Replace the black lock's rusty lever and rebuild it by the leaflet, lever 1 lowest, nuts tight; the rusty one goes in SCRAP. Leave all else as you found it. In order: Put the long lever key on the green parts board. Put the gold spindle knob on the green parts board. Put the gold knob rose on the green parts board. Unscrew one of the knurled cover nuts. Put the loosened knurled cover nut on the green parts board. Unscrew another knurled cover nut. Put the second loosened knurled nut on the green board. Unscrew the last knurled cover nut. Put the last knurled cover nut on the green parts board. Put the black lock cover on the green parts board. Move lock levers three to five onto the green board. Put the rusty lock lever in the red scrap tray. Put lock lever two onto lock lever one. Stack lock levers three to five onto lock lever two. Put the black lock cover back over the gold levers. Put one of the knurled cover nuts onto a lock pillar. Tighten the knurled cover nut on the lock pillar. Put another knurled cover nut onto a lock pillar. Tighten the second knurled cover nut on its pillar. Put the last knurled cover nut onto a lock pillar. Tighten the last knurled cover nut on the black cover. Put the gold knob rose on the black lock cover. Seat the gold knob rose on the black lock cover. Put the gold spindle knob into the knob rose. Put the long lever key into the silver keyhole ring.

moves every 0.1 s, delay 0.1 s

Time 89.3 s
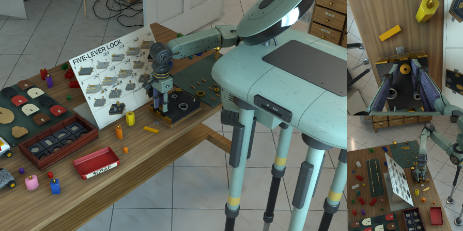C538 R492772609500600500450500587031e576708640

R500500500500559500500e499506502
R500500500500558500500e500498499
R499500500500559500500e500500500
R500500500500559500500e500498499
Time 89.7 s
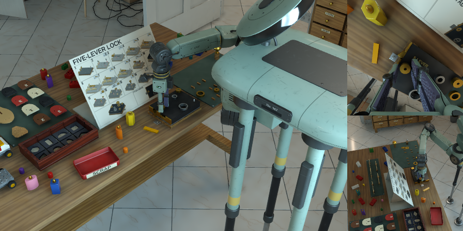C538 R492772609500600500530500595031e576709641

R500500499500559500500e500502501
R500500500500558500500e500500500
R500500500500558500500e500502501
R500500500500557500500e500500500
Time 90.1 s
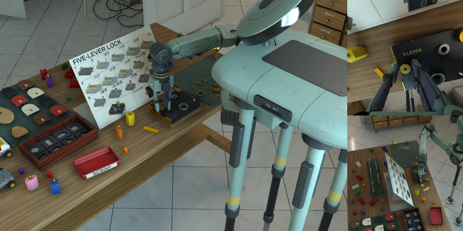C538 R492772609500600500591500541031e576709640

R500500500500559500500e500495498
R500500500500557500500e501500500
R500500500500555500500
R500500500500535500500e500494498
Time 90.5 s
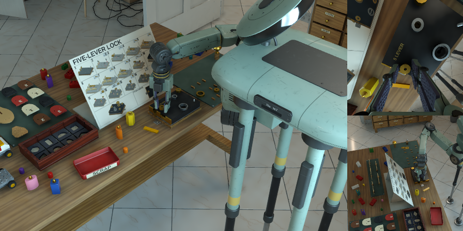C538 R492772609500600500592500460031e577708640

hold
hold
hold
R500500500500499500483
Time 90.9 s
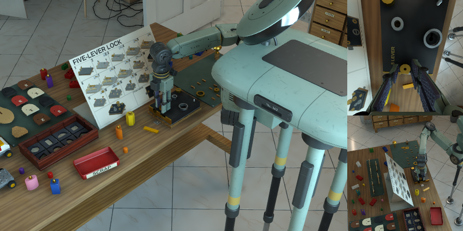C538 R492772609500600500575500434031e577707640

R500500500500494500500
R500500500500475500500
R500500500500455500500
R500500500500445500500
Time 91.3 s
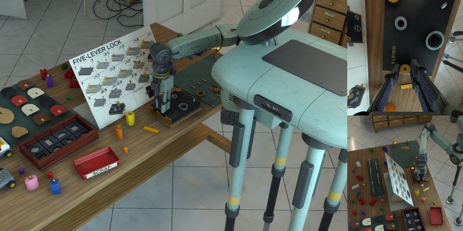C538 R492772609500600500584500446024e576708640

R500500500500443500500e496525508
R500500500500441500500
R500500500500442500500
R500500500500442500500
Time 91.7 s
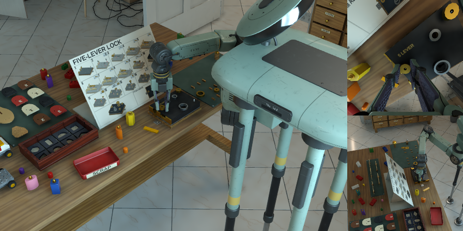C538 R492772609500600500597500524023e575718643

R500500500500442500500
R500500500500442500500e498510502
R499500500500442500500e499503501
R499500500500443500500
